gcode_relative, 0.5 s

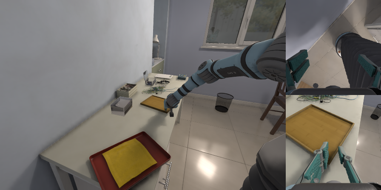R -41 -759 790, -36 -66 -65, -90 43 6, 26. L 252 290 996, 0 0 -100, 0 -100 0, 120. Camera 464 -58 1277, -36 -84 -42, -92 39 1

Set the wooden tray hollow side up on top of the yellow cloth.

T1 G91 G1 X72.7 Y53.7 Z-0.1 A0.0 B0.0 C0.0 S26.3
